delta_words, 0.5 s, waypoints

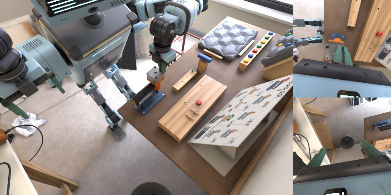R -343 405 289, 0 100 0, 70 0 72, 110. L 24 577 556, -1 100 0, 66 1 -75, 6. Base. Camera 768, -7 82 57, 100 8 0

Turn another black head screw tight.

L left 1 away 1 cw 20 close 6 B500500500
